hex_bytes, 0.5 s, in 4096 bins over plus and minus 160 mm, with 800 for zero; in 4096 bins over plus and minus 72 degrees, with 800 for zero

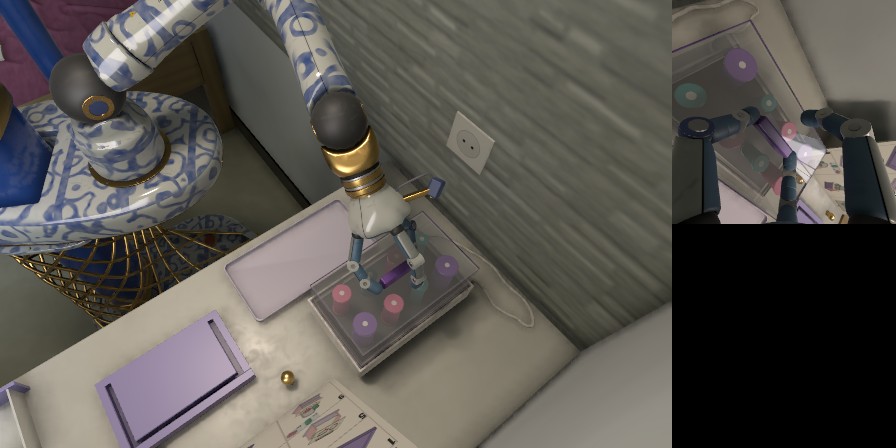R 100 609 280, 39 75 -54, -50 -32 -81, 60, tips 0 -39 144, 26 15 145, -34 29 146. Base. Camera 749, 0 85 52, 100 0 0

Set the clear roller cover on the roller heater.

8598347D28008008004768006D68149258AC81772480C80E7FE8007FF
